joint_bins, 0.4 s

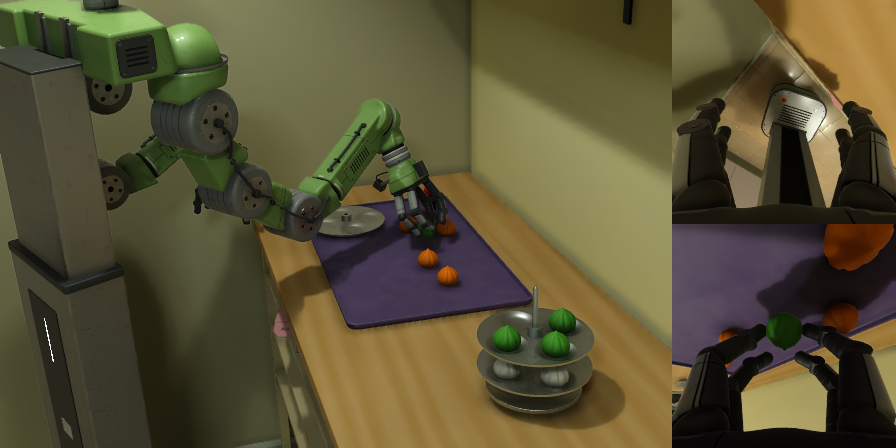R joints -11 26 16 77 87 149 99, 605 -220 907, 14 -47 -87, 96 28 0, 37, tips 19 -26 147, 18 28 147, -18 20 146, -18 -22 145. L joints -1 -59 91 85 109 160 -142, 344 194 901, 0 0 -100, 31 -95 0, 126, tips 18 74 147, 18 -74 147, -18 -74 147, -18 74 147. Torso joints 671. Base. Camera -632 -1531 1663, 55 74 -38, 78 -62 -6

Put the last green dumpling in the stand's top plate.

149 95 189 126 82 176 59 45 128 128 128 128 128 128 128 128 128 128 128 128 128 128 128 128 128 128 128 255 128 128 128 128 128 128 128 128 128 128 128 128 128 128 128 128
